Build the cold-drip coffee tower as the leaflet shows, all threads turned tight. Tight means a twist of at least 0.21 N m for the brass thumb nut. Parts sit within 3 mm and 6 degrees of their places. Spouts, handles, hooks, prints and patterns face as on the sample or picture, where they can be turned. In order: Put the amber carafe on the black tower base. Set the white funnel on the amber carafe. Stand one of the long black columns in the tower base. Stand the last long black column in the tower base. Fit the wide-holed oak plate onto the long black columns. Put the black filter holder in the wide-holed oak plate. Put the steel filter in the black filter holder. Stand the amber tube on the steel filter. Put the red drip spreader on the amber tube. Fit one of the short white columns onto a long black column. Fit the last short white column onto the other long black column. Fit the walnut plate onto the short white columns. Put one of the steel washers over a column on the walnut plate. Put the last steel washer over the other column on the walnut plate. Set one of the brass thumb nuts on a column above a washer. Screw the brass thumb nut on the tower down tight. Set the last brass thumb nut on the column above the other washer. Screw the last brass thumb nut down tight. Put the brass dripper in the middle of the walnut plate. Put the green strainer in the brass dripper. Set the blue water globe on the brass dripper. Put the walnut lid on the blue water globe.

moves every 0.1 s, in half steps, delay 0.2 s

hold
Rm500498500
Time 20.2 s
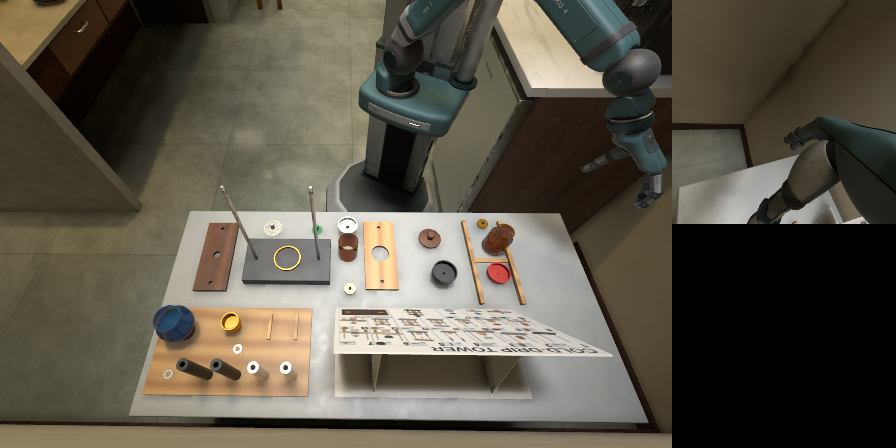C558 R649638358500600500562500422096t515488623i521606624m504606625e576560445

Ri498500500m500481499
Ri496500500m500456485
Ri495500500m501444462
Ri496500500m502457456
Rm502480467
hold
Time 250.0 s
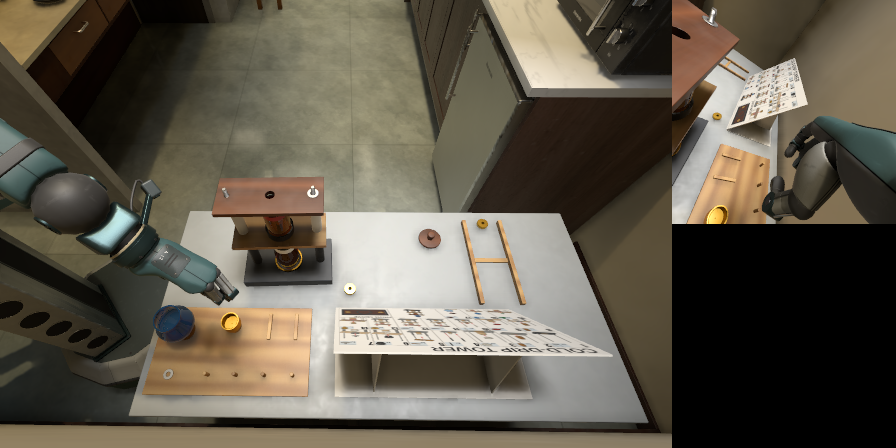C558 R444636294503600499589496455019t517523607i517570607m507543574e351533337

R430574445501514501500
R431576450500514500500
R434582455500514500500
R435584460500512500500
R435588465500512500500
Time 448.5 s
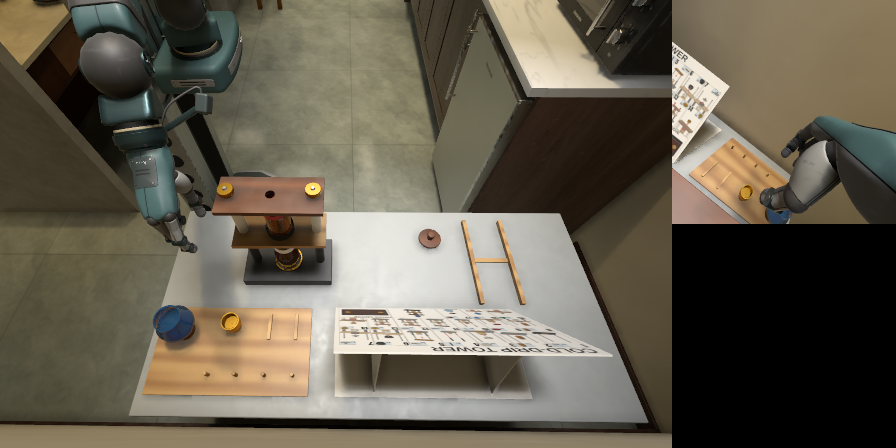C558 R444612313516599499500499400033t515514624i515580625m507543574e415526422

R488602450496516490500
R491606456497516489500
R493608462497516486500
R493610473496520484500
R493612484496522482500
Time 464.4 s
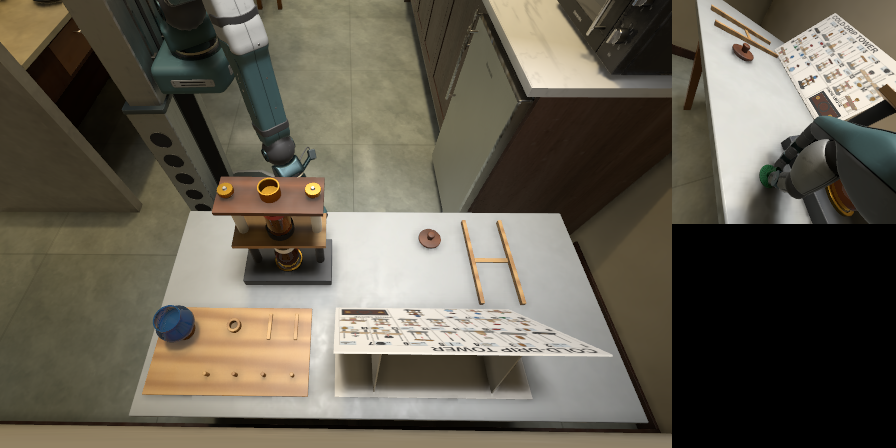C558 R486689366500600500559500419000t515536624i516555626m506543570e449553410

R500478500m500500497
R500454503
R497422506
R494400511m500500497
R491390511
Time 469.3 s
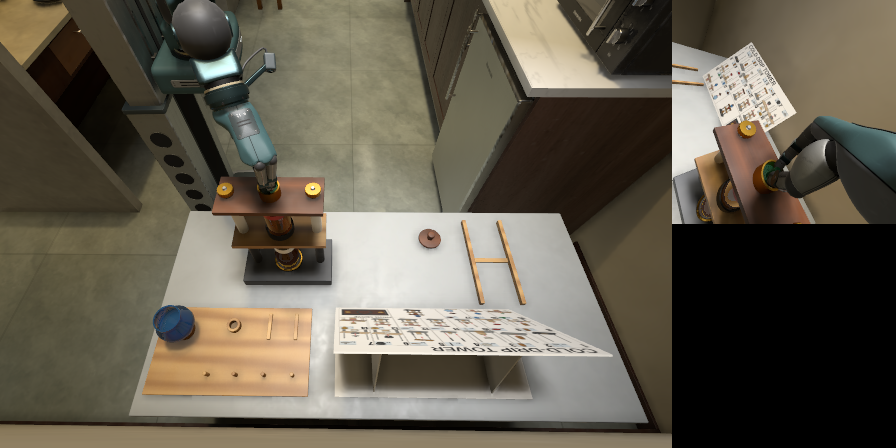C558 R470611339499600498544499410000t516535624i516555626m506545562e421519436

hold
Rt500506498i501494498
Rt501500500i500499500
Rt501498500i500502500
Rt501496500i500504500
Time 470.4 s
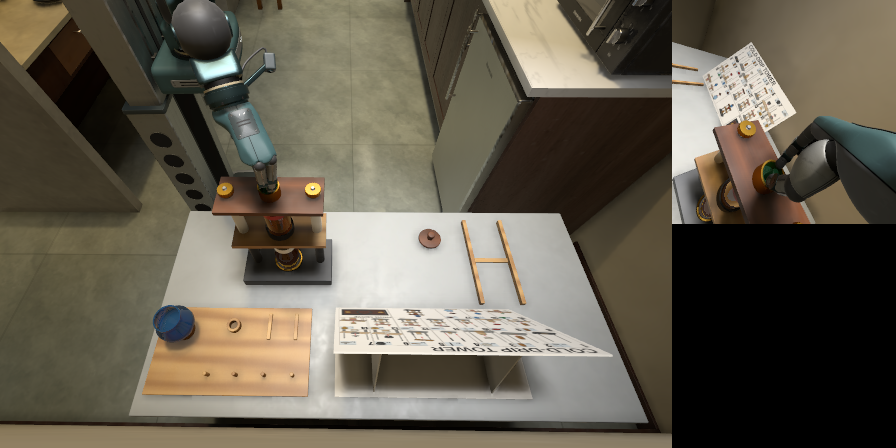C558 R470611339500600498544499410005t516531624i516559625m506545562e421519436

Rt499496501i499504500
hold
Ri499500500
R500492500t500484500i500513500m500499505
R500474500t499468499i499525500m500499504
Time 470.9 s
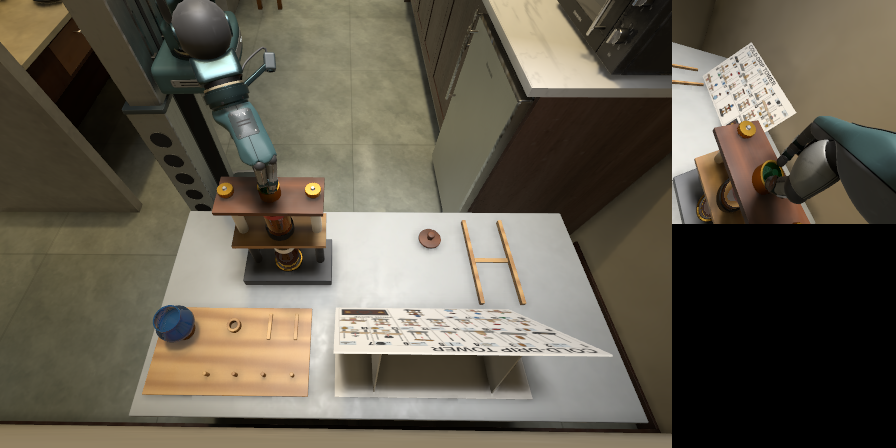C558 R470611339499600498544499410010t516529624i515562625m506545562e421519436

R493458496t500475499m500499508
R480452486499502501500t499489500i500515500m500500506
R462456473499502504500t500501500m500500506
R445464458497504506500m500500504
R431484450496506507500
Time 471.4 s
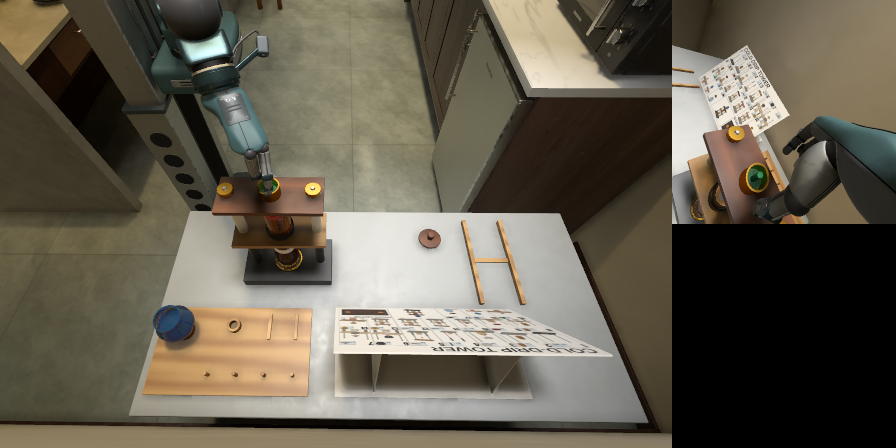C558 R468602338499600498543499410047t515503624i515587626m506543571e419518438

R423512447496506507500t500501500
R421540445497506508500m500500501
R424558445499506507500
R427572448497506508500
R431580453497504508500
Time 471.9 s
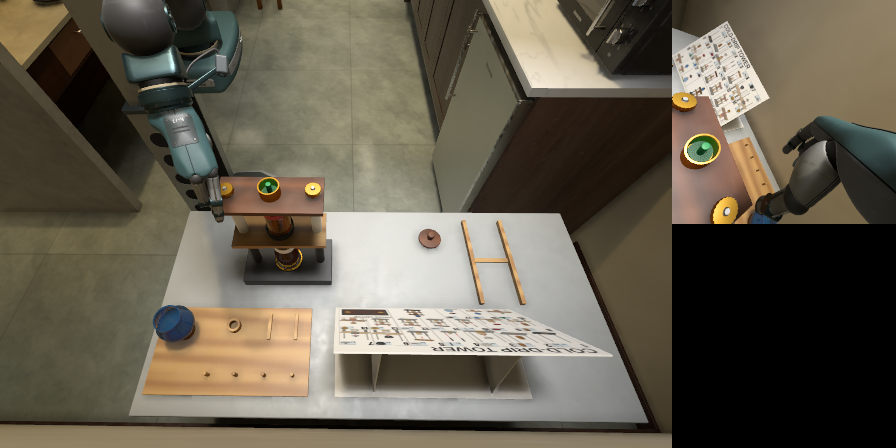C558 R450604324492600495539499408045t515505624i515588626m506543574e417520433

R434586455497500508500
R440588455496500510500
R441588457496500510500
R441590457497500508500
R442590458497502506500
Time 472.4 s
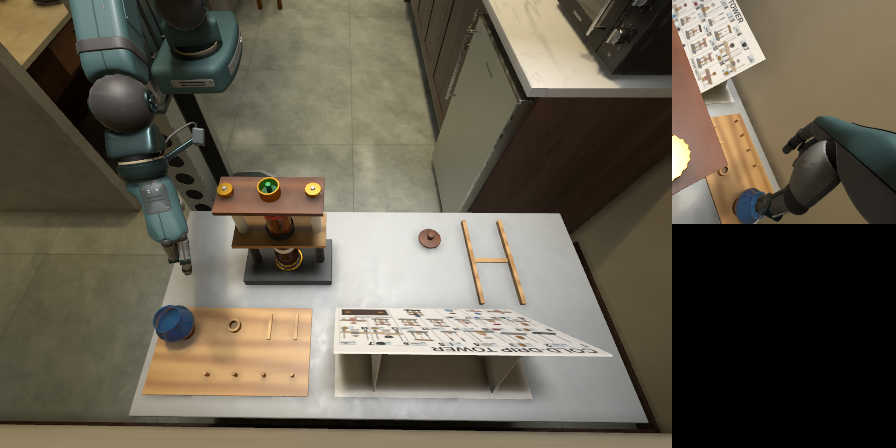C558 R433626312485599493537500407045t515505624i515588626m506543574e415529418

R444590457497504506500
R441588457499504504500
R442588458499506504500
R448576461499506501500
R461558471499506501500
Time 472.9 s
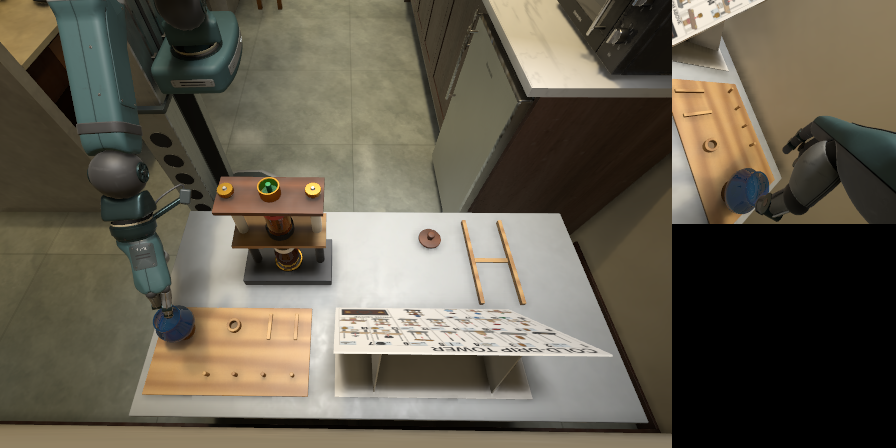C558 R418649301479598493535501406045t515505624i515588626m506543574e411543403

R475536483
hold
hold
R500498500
hold
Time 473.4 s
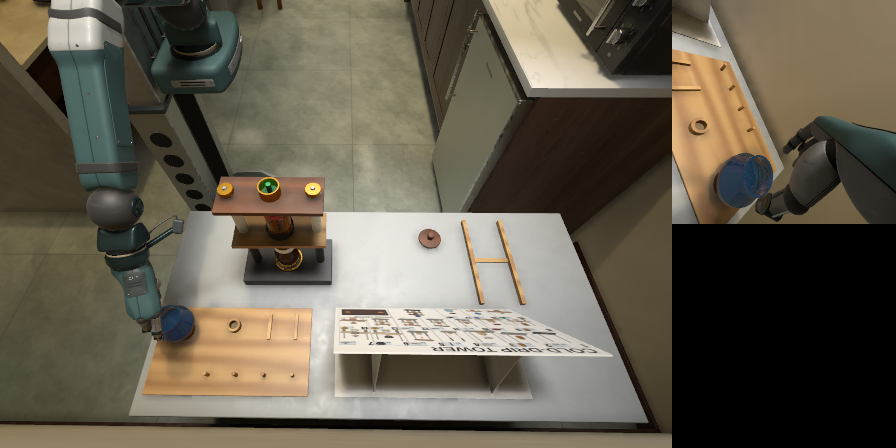C558 R411660295479597493532500405045t515505624i515588626m506543574e408554395

hold
R501512504
R503524509
R501534507
R501536504
R501536501
R500530500
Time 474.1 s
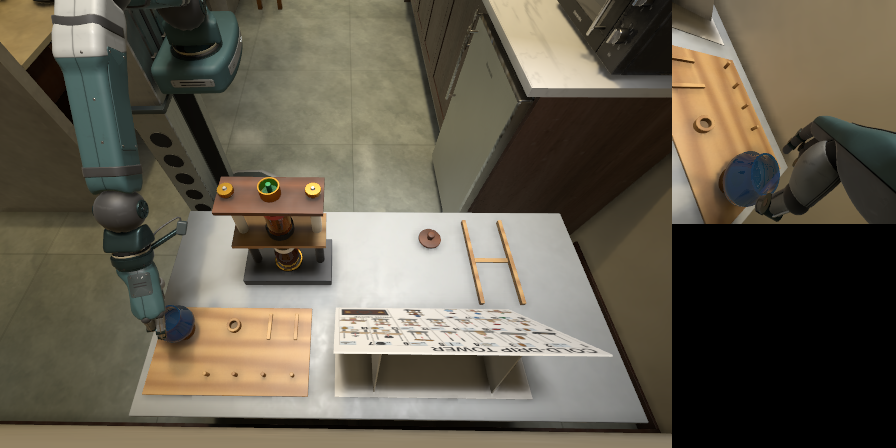C558 R412664296479597493532500405045t515505624i515588626m506543574e408556394

R500518500
hold
hold
hold
hold
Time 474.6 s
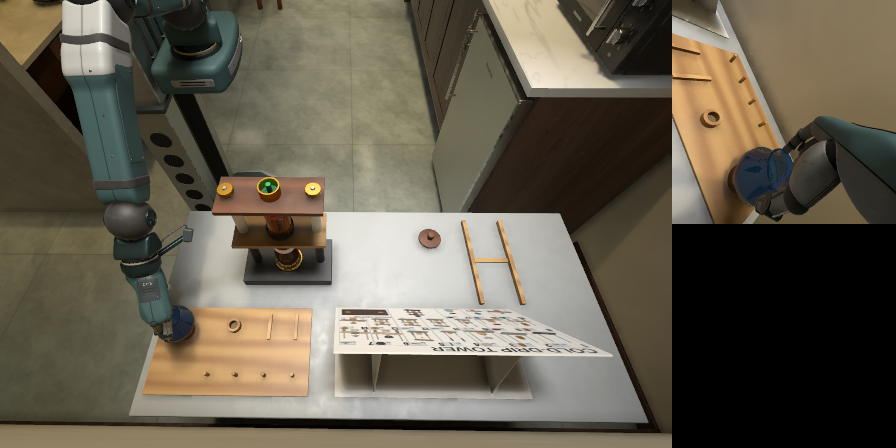C558 R412670297479597493532500405045t515505624i515588626m506543574e408559392

Rt500504500i500497500
hold
Rt500504500i500497500
Rt500504500i500497500
Rt500504500i500497500
Rt500504500i500496500
Rt500503500i500496500
Rt500503500i500496500
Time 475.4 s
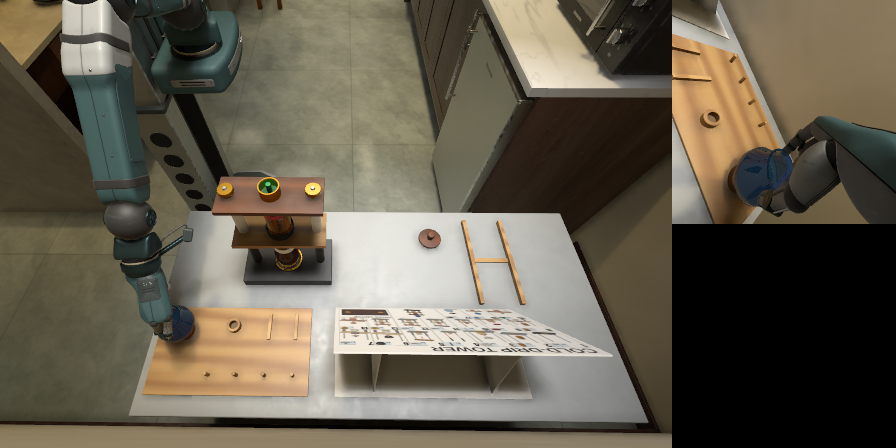C558 R412670297479597493532500405035t515512624i515582626m506543574e408559392

Rt500503500i500495500
hold
Rt501513498i502487498m500500498
Rt502523496i503478495m500500497
Rt502527495i503475494m500500497
Rt502528494i502473494m500500497
Ri502474494m500500497
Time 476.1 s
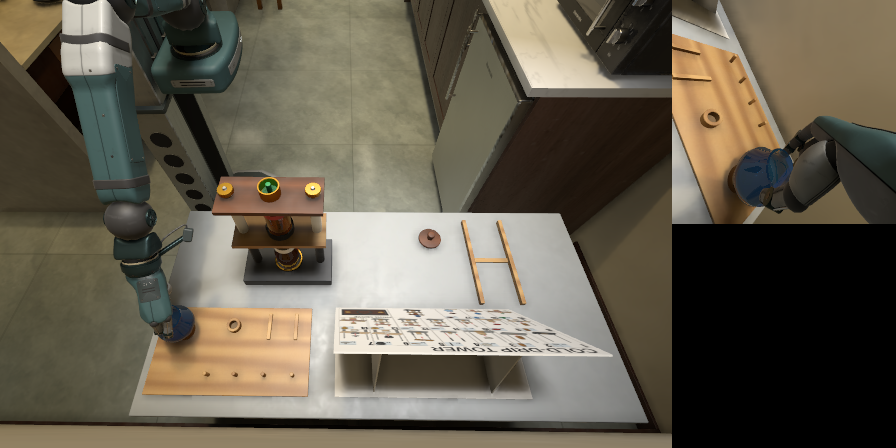C558 R412670297479597493532500405031t515514624i516578625m506543572e408559392

Rm500500497
Rm500500497
R500488500
R500468500m500500497
R504450501
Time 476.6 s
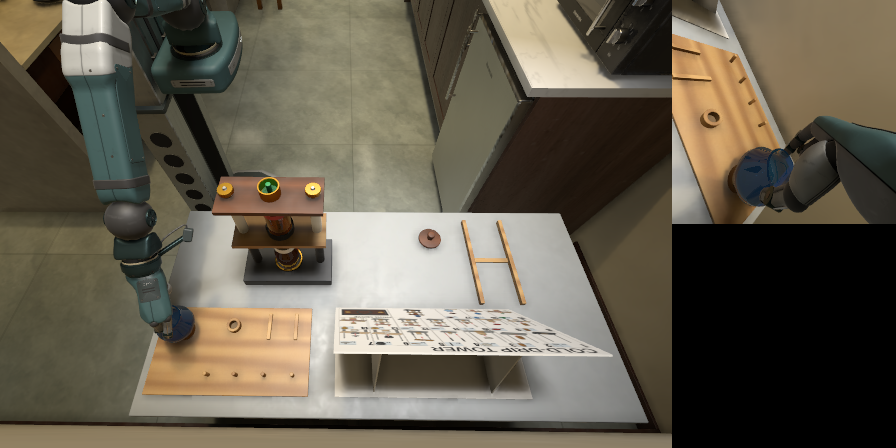C558 R412670297479597493532500405031t515515624i515578625m506543568e408559392

R514444506500498500500m500500497
R527436510500496500500
R544422516500492500500
R555408519500490500500m500501498
R561404522500490500500
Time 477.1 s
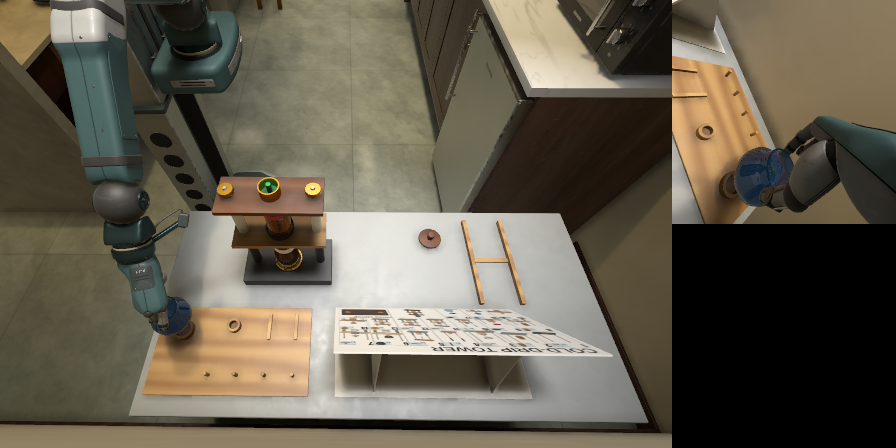C558 R415657298479597492534500406031t515515624i515578625m506543564e409552397

R563408522500490500500
R563408522500488500500
R565408523500488500500
R566408522501488499500
R566410522501488499500
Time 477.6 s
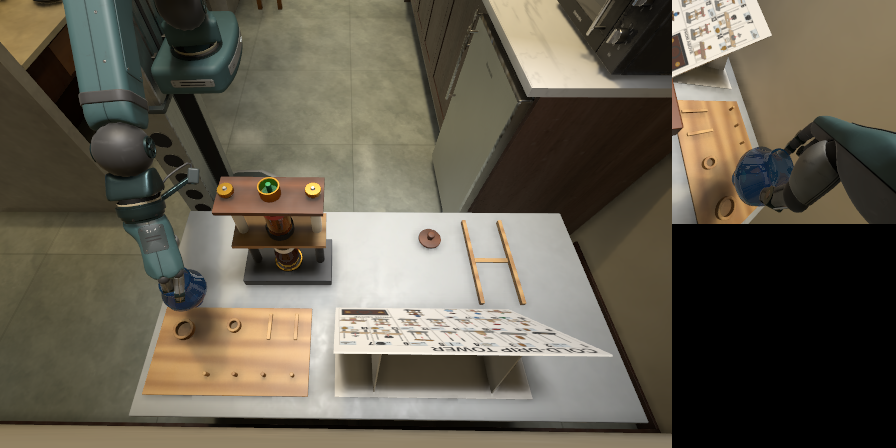C558 R431633303479597490543499410031t515515624i515578625m506544563e414538408

R568410523500488500500
R569412525500488500500
R570414526501488499500
R572416528501488499500
R573418532500486500500
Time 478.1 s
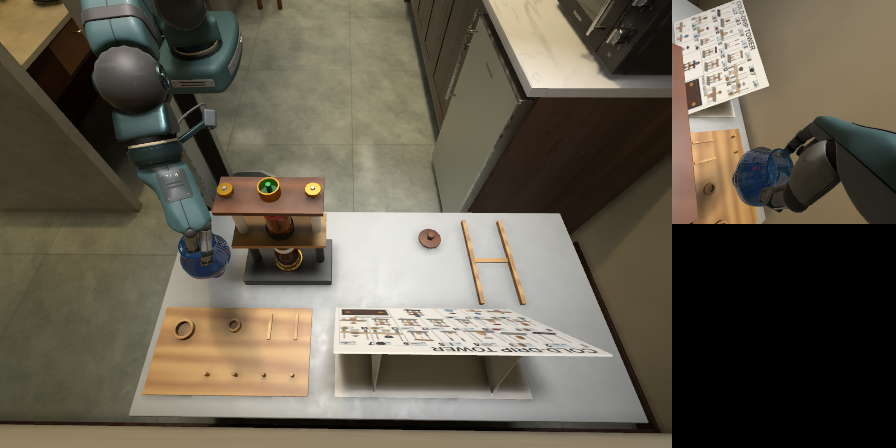C558 R448609310481597488552499415031t515515624i515578625m506544562e418529419

R576422540500486500500
R576430549500484500500
R573440557500484500500
R564454566503486500500
R550472566503488500500
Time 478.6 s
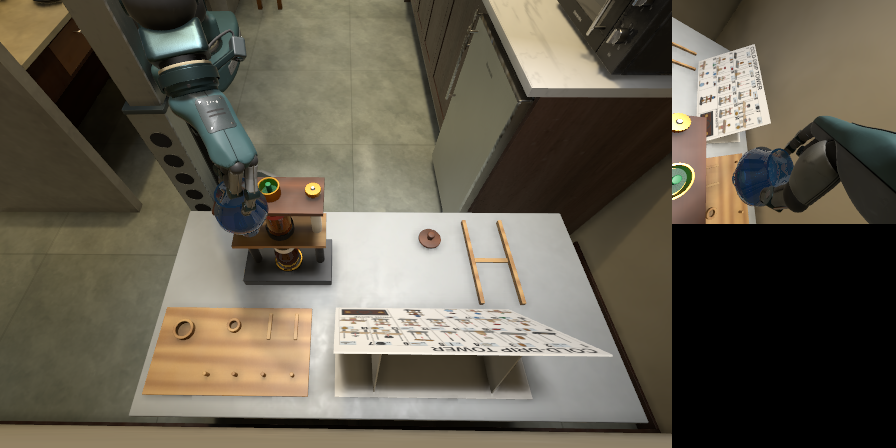C558 R467590320482597485563500422031t515515624i515578625m506544562e422524427

R535488558500490500500
R519498543500494500500
hold
hold
hold
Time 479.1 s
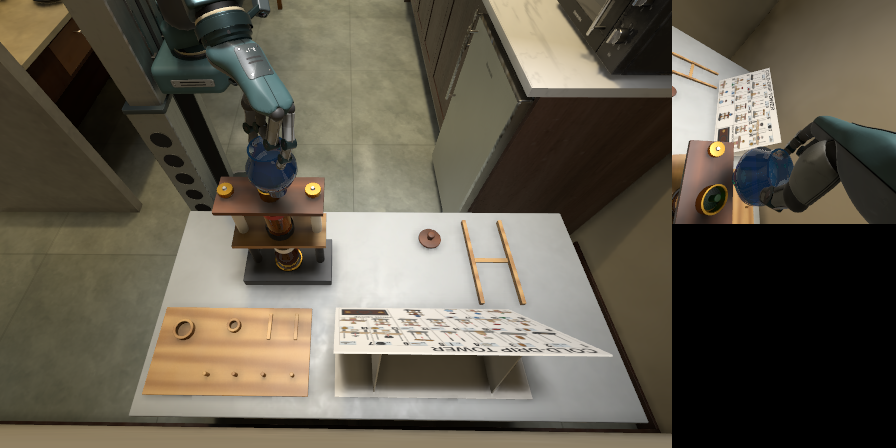C558 R476585333484597484569500428031t515515624i515578625m506544562e422519437

hold
hold
hold
hold
hold
hold
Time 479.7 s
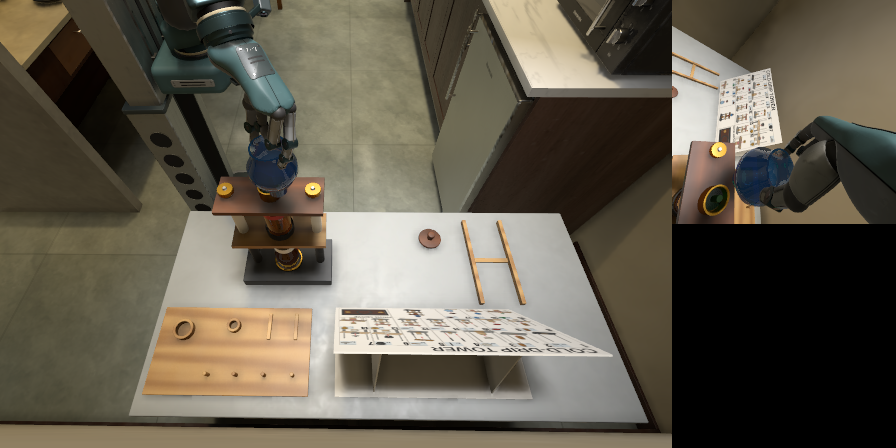C558 R476585333484597485569500428031t515515624i515578625m506544562e422519437

R491502511
R481506521501502499500
R473506529501504499500
R471508528501504499500
R480514520501504499500
R489516511
R496512504
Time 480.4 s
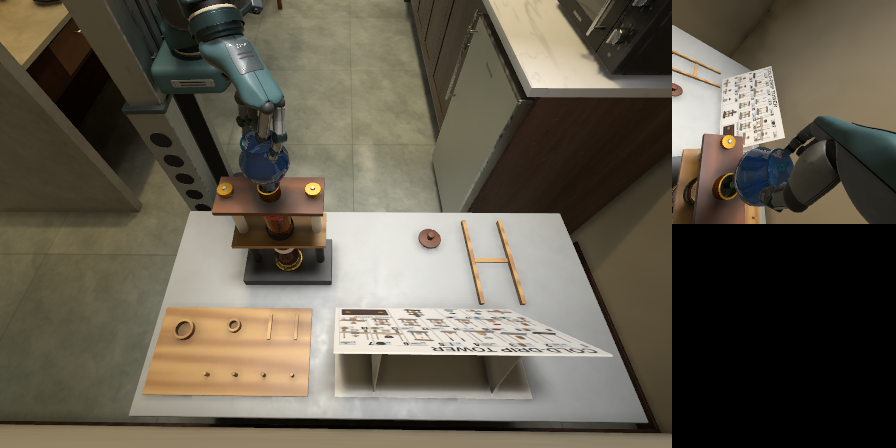C558 R471587338484598485568500426031t515515624i515578625m506544562e419517442

R499504501501500501500
hold
hold
R500500500
R500504500
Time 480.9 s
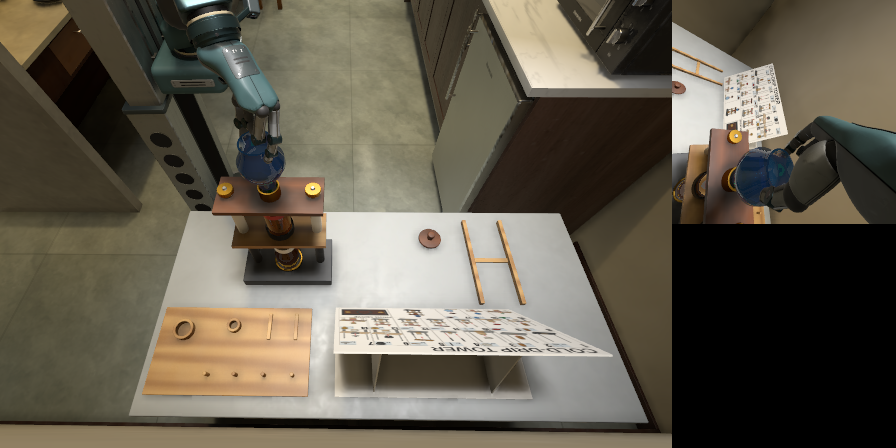C558 R470589340484598487567501426031t515515624i515578625m506544562e418516443

R500508500
R500510500
R499510501
R499512501
R500512500
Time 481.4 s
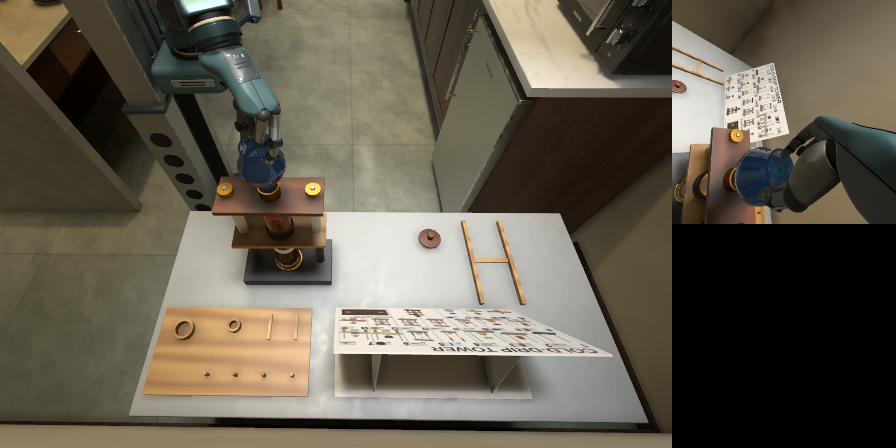C558 R470591340484598487567501426031t515515624i515578625m506544562e419517443

R500514500
R500500500
R500496500
hold
hold
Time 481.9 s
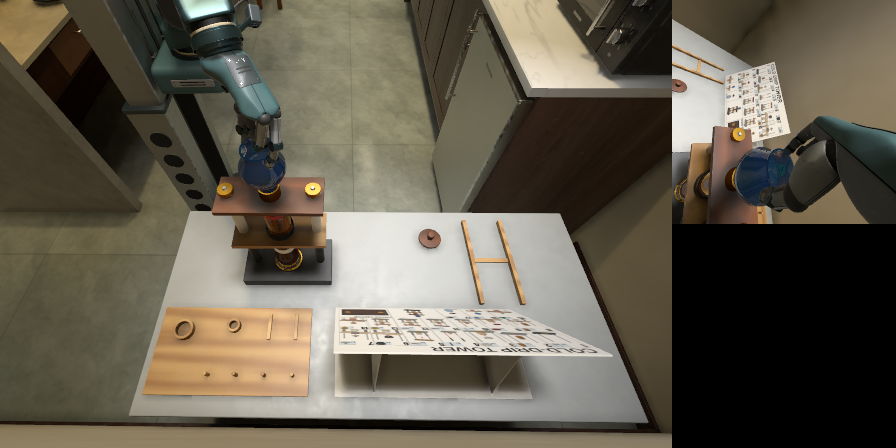C558 R470592340484598487567501426031t515515624i515578625m506544562e419517443

hold
hold
R500502500
R500506500t502531492i504470492m500501500
R500508500t502532492i504469492
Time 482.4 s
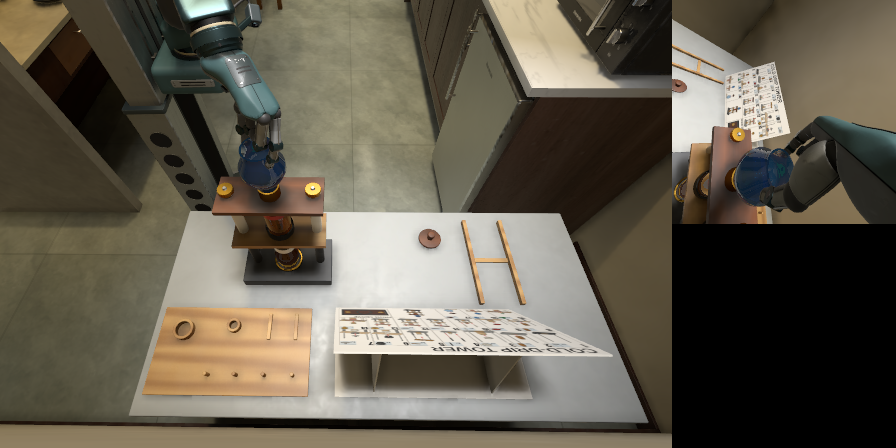C558 R470592340484598487567501426031t515515624i515578625m506544562e419517443

R500510500i504469491
R500514500500500500500t502532492
R500516500
R500516500
R500516500
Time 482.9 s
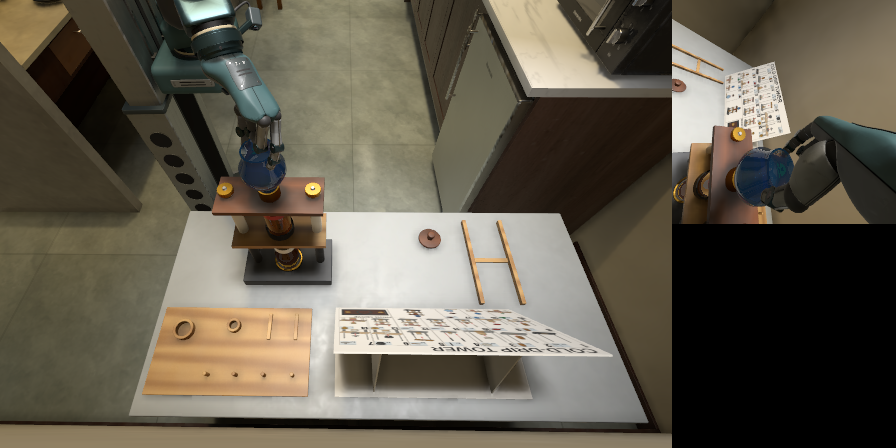C558 R470593340484598486567500426031t514515624i517577625m506545562e419517442

R500518500t505532491
R500516500
R500514500
Rt506533492
hold
hold
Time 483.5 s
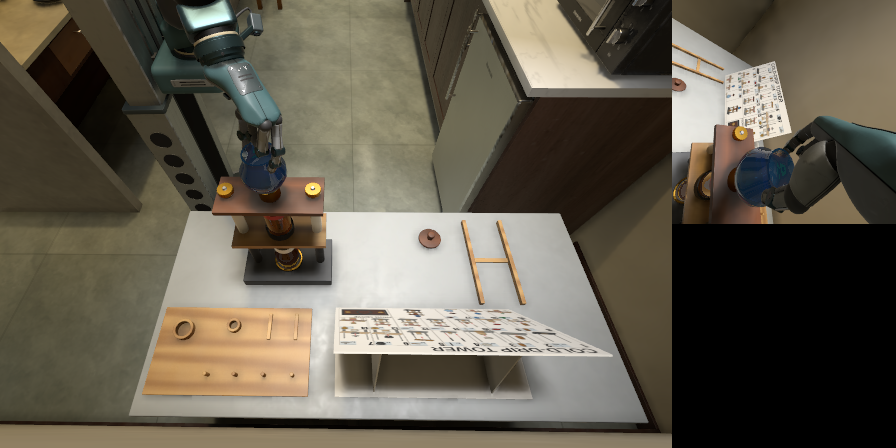C558 R470595340484598486567500426031t513515624i517577625m506545562e419517442

hold
R499510499
R499508499t507533492i502470492
R500508500
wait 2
R501500499500500500500
hold
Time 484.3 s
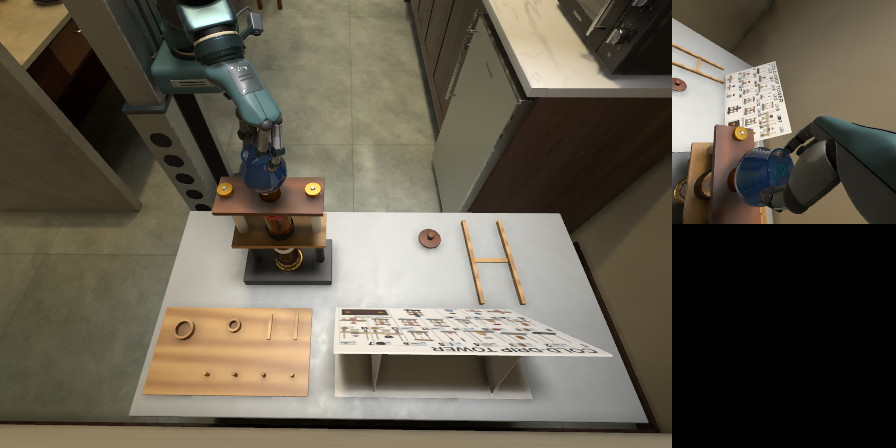C558 R470595340484598486567500426032t515515624i516577625m506545562e419517442

hold
hold
R500500500
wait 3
Rt503531493i502471493
Rt502516498i501486498
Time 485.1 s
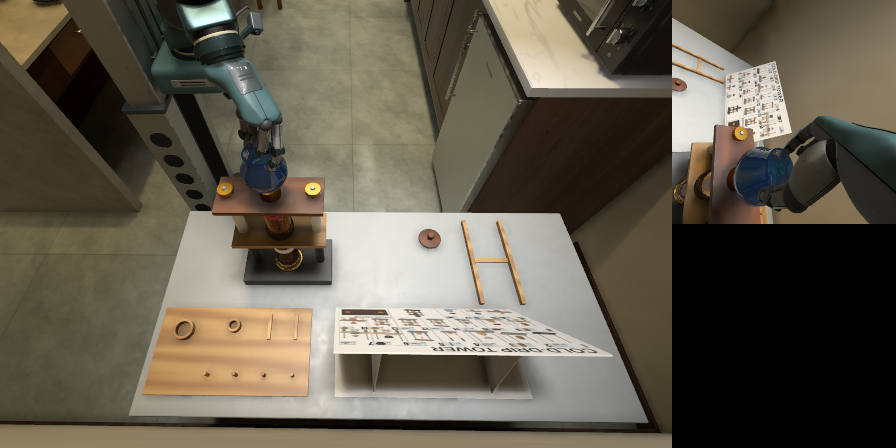C558 R470594340484598486567500426032t517515624i516577625m506545562e419517442

Rt500499500i501500500
Rt500497500i501502500
Rt500496500i501504500
Rt500490500i500511500m500499503
Rt499491500i499510500m500498507
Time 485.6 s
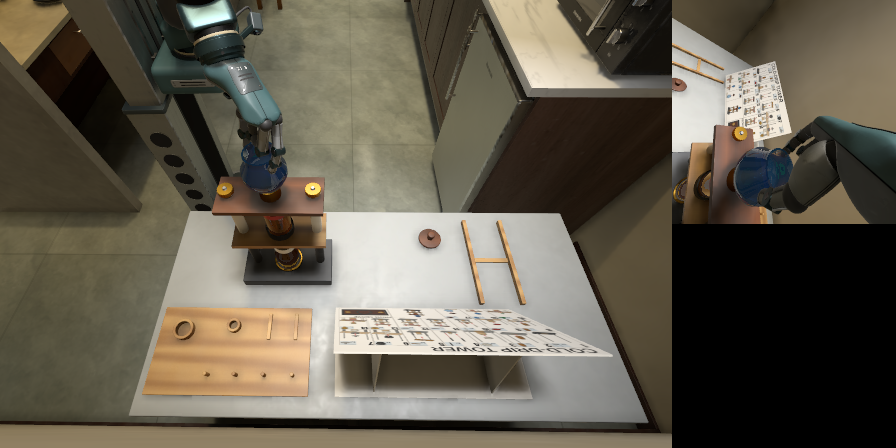C558 R470594340484598486567500426036t517511624i516580625m506545562e419517442

Rt499495500i499506500m500498507
Rt499500500i499500500m500499507
Rt499502500m500500505
Rm500500504
hold
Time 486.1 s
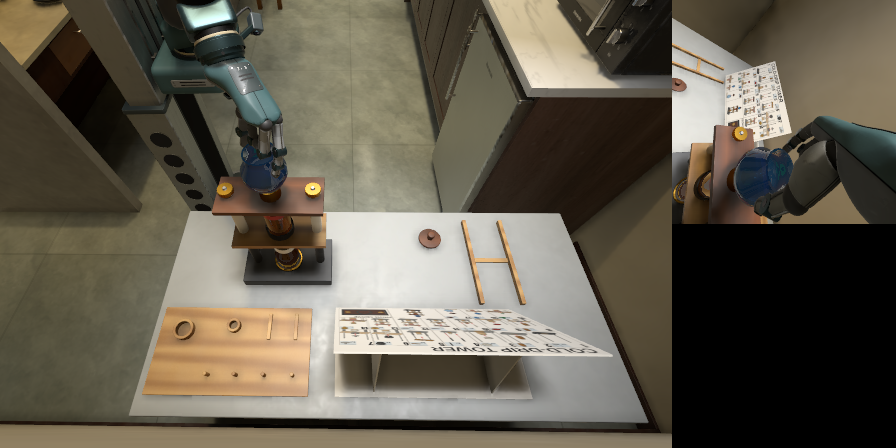C558 R470595340484598486567500426046t516504624i515588626m506543571e419517442

hold
Rt500505500i500496500
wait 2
Rt500504500i500496500
Rt500504500i500496500
Rt500504500i500496500
Rt500499500i500495500
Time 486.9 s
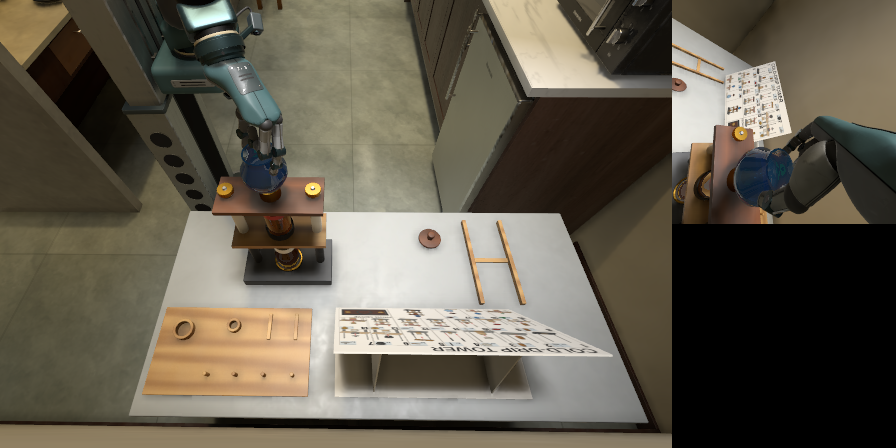C558 R470595340484598486567500426037t515511624i515583626m506543574e419517442

Ri500495500
Rt500499500i500499500
Rt501513499i501488498m500500499
Rt501526496i502477495m500500497
Rt502533493i503470492
Rm500500497
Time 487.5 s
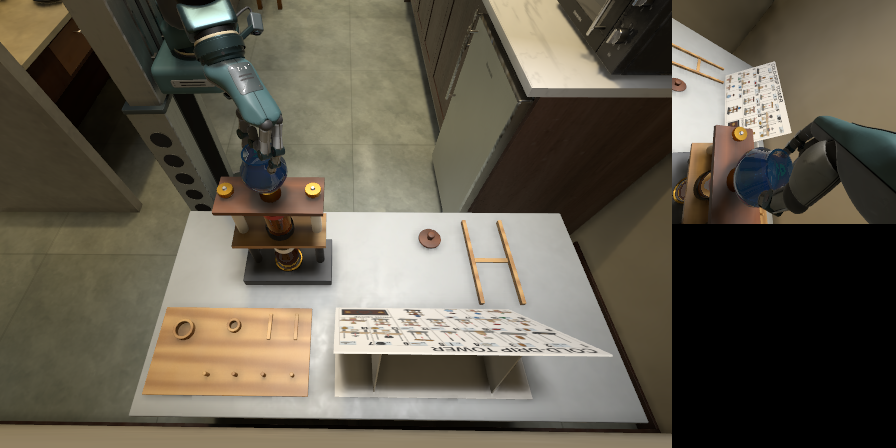C558 R470595340484598486567500426032t515513624i515577625m506543573e419517442

Rt502533492i504468491m500500497
Rm500500497
Rm500500497
Rm500500497
hold
R500506500m500500497
R500512500
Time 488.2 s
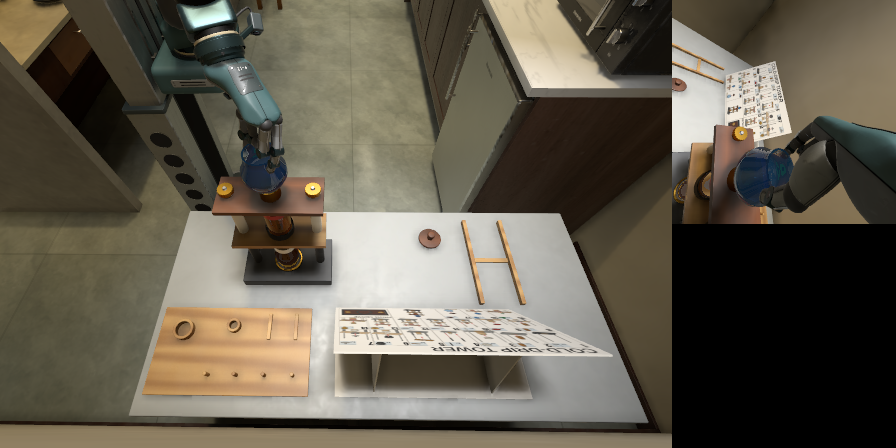C558 R470595340484598486567500426031t515514624i515577625m506543567e419517442

R500516500
R501520499m500501498
R501522499
R501524499
R501526499
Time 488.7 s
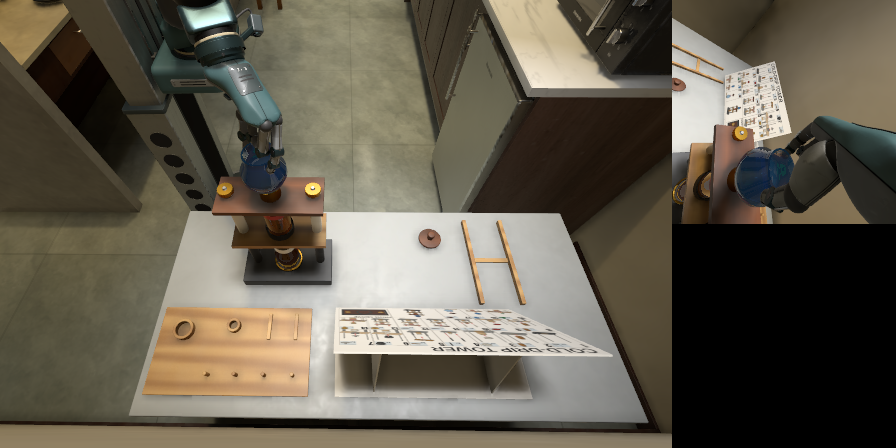C558 R470595340484598485567499426031t514514624i514577625m506544563e419517442

hold
R501526499
R501528499
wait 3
R501510499t503524496i503477495m500501500
R501518499t501507499i501493499m500501500
R501518499t500499500i500501500m500499500
Rt500497500i500504500m500499500
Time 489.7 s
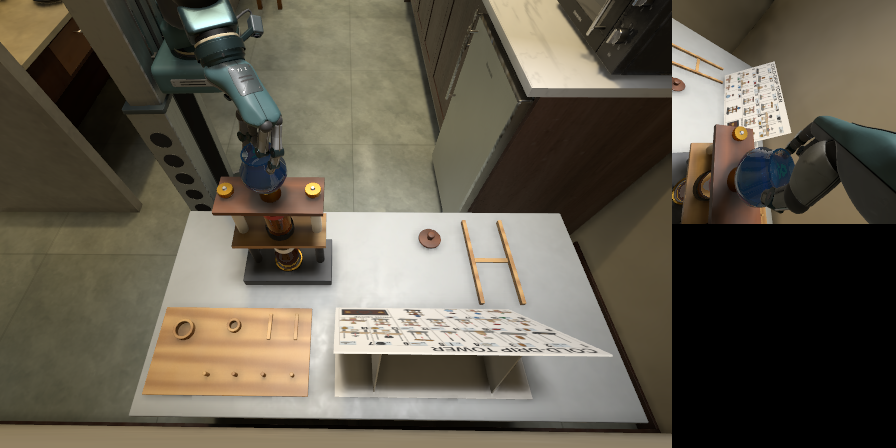C558 R470595340484598485567499426031t514514624i514577625m506544563e419517442

R500510500t500495500i500505500m500499501
Rt501491500i501511500m500499505
Rt502492500i501511500m500499508
Rt502496500i501506500m500500508
R501496501t501500500i501500500m500501506
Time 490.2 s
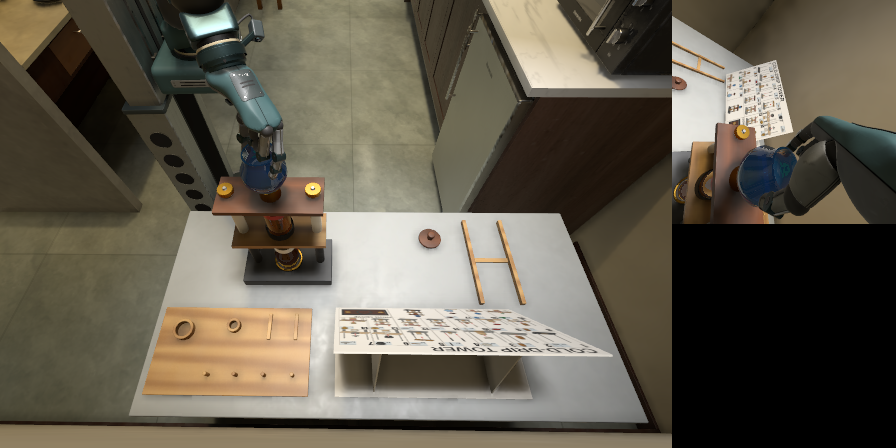C558 R470597339484598486567500426040t513508624i514583625m506544564e419517441

R501478501t500502500i500498500m500501504
R500458500
R503448500i500499500
R508448500501500499500
R531450503503498497500
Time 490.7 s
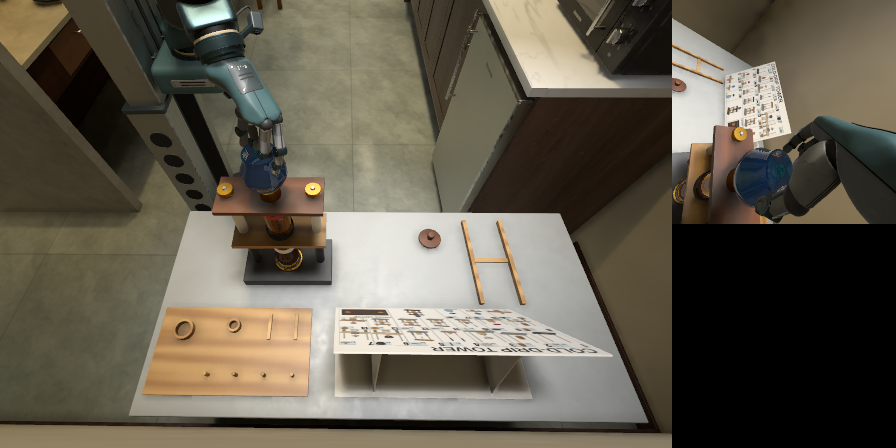C558 R470593340484598486567500426046t515505624i515589625m506544573e419517442

R552452508503496497500
R571470509504494496500
R579496512503494494500
R588528515503492494500
R592552517503492494500
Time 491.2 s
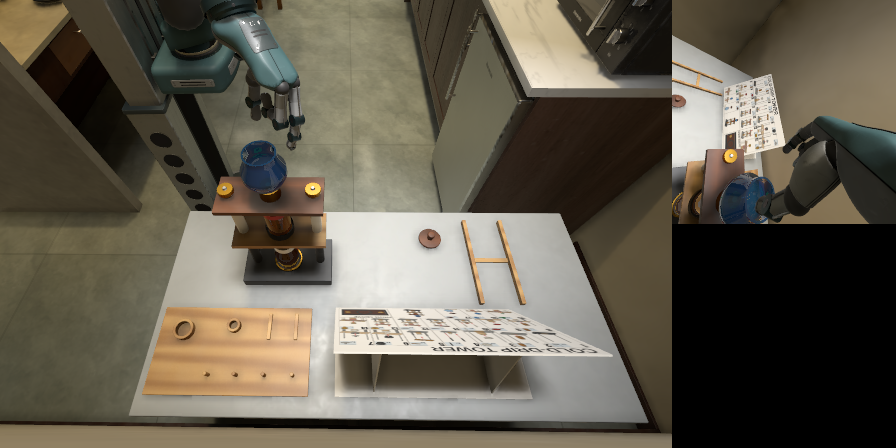C558 R482581341487598488569500428046t515505624i515588625m506544574e422518441

R590570518504492496500
R586580519504492496500
R580584519503494494500
R578586519503494494500
R575590519504494496500
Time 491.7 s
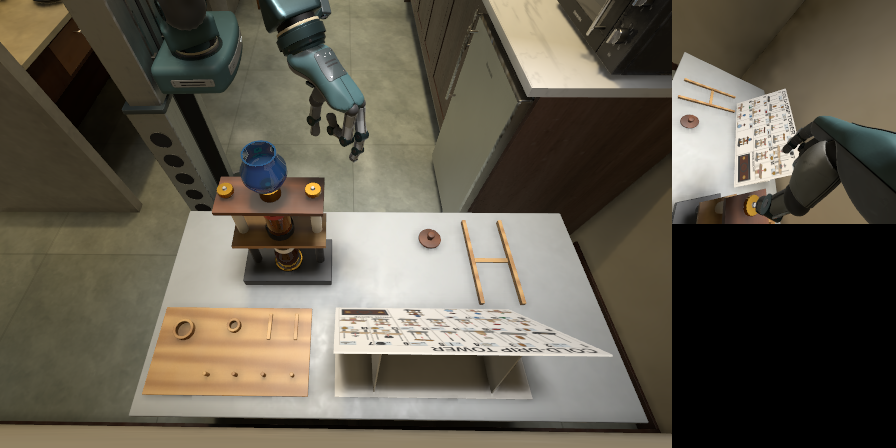C558 R504596345491599490574500433046t515505624i515588625m506544574e433524434

R572592516504496496500
R572592516504498496500
R571592515504500493500
R568594515504500493500
R568594515504500496500
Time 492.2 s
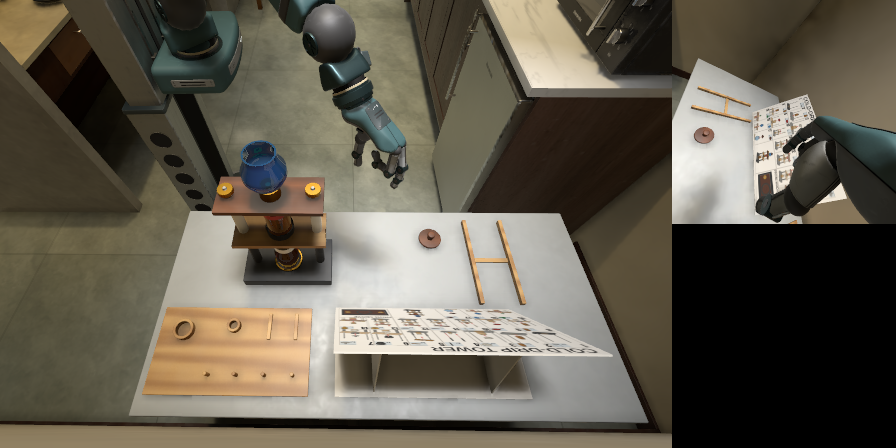C558 R523620350495600494576500435046t515505624i515588625m506544574e446534427

R566594513504498496500
R568594512504498496500
R566594513503498497500
R568594512503496497500
R568594512501496496500
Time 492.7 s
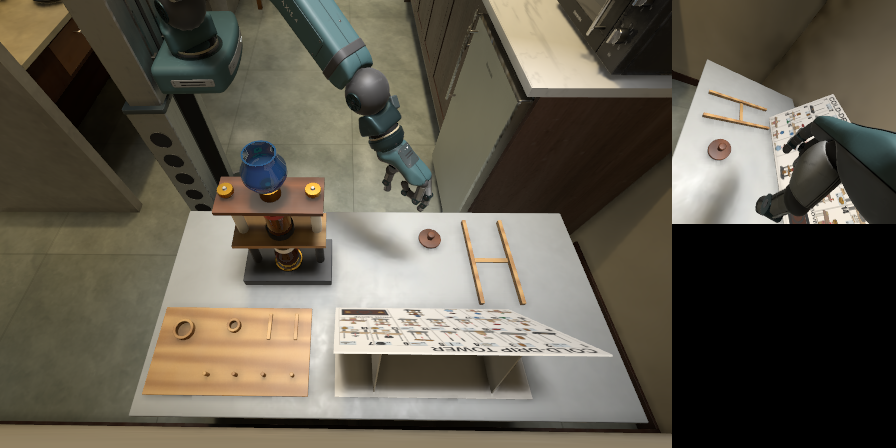C558 R538642353498600498576500436046t515505624i515588625m506544574e457548422

R568594512500496497500
R565594512500496497500
R563590513501494499500
R552572510
R538552507499496499500
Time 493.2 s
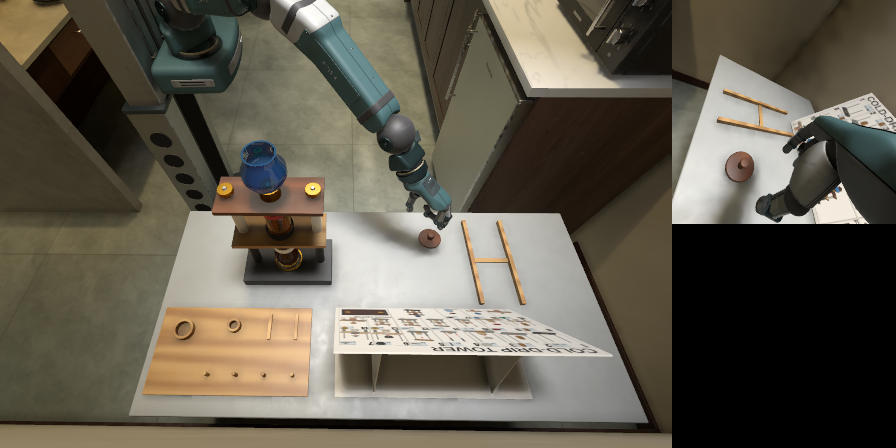C558 R556667356499600500579501438046t515505624i515588625m506544574e470572418

R520524503
R507508501
hold
hold
hold
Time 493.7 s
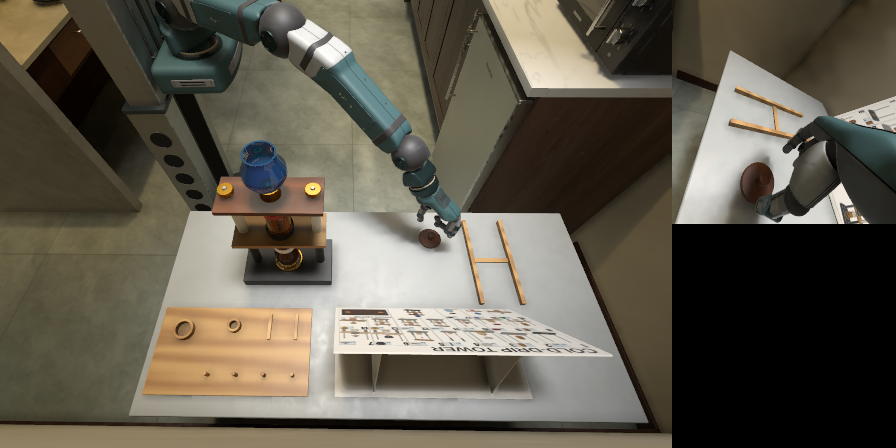C558 R564678358500600500581500441046t515505624i515588625m506544574e474588419

R499512499t500513500i500487500
R499526496
R499538496t500512500i500487500
R499538499t500509500i500495500
R499536501t500507500i500496500
R500528500t501501500i500496500
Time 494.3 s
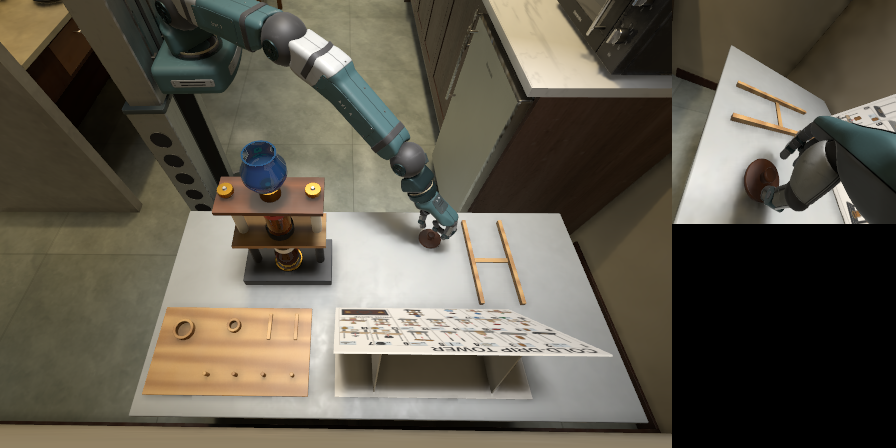C558 R564685357500600500580500441025t515519624i515574625m506544574e474594418

R500518500t501502500
Rt500502500i500496500
R500500500t501513497i501488497m500500498
Rt500504499i500496499m500499500
Rt500502501i500498501m500500501
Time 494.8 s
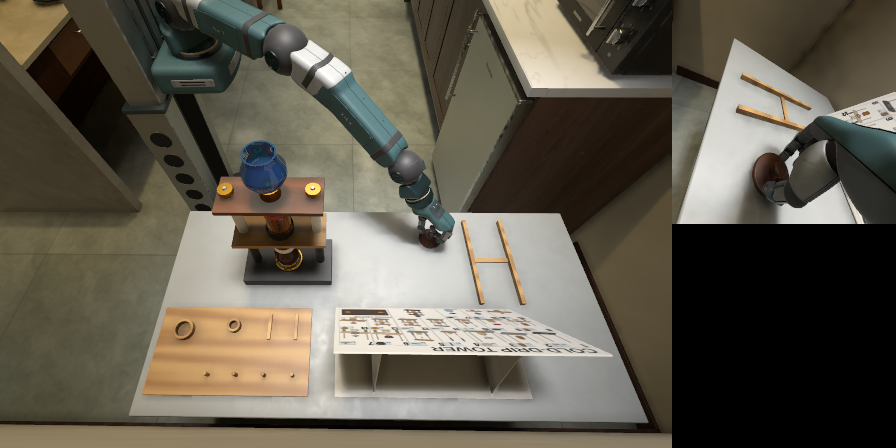C558 R564689357500600500580500441016t515525624i516568625m506544573e474598418

R500500500t499499502i499501502
hold
Rt500505500i500495500
Rt500506500i500494500
Rt500506500i501494500
Rt500503500
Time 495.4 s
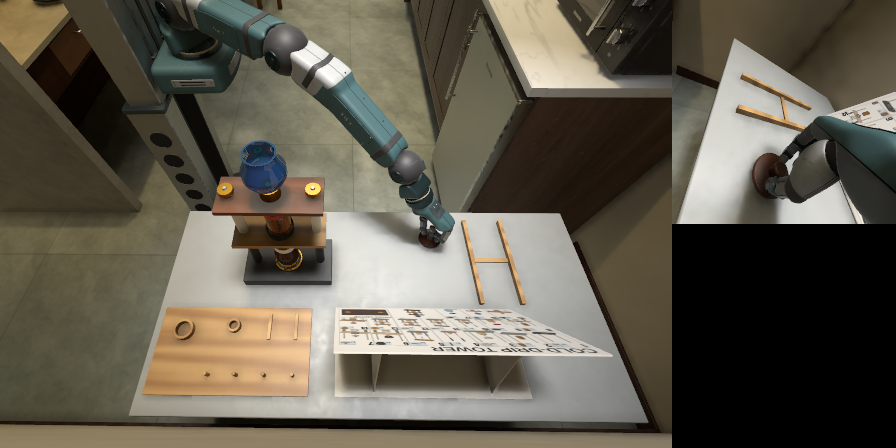C558 R564689357500600500580500441010t515529625i515564626m506544574e474598418

Rt500505498i501495498m500500499
Rt501510496i501490496m500500497
Rt501514495i502487495
Rm500500497
Rm500500497
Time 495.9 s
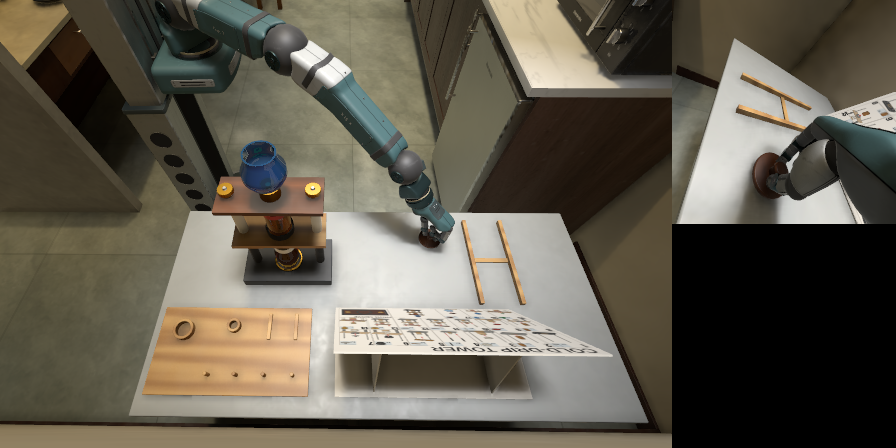C558 R564689357500600500580500441005t515532624i516560625m506544573e474598418

Rm500500497
Rm500500497
hold
R500496500m500500497
R500478500
